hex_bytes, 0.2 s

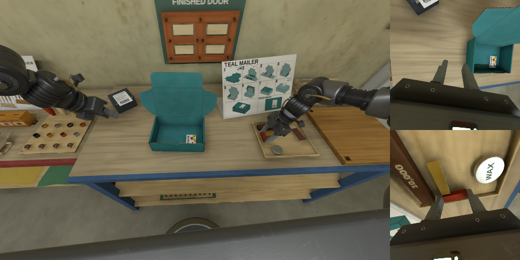R 353 588 427, -28 96 -2, 7 0 -100, 55. L -333 409 398, 24 88 41, 97 -18 -18, 35. Base. Camera 620, 0 78 62, 100 0 0

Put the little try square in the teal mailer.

7B880A70080080080091E800800800800800800AF2800800800
